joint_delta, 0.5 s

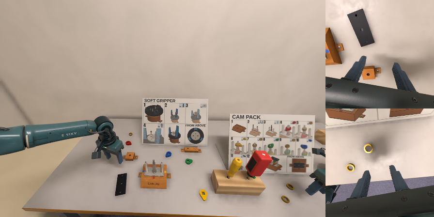R joints 92 80 -120 72 -81 63 -18, 384 -599 72, 0 -1 -100, 14 -99 1, 45. L joints 84 49 -103 94 -96 72 28, 478 258 88, 0 0 -100, 30 95 0, 61. Torso joints 492. Base. Head 3 31. Camera 119 4 594, 86 4 -51, 5 -100 0

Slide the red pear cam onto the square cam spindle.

L470490491484475466581500 B500500500
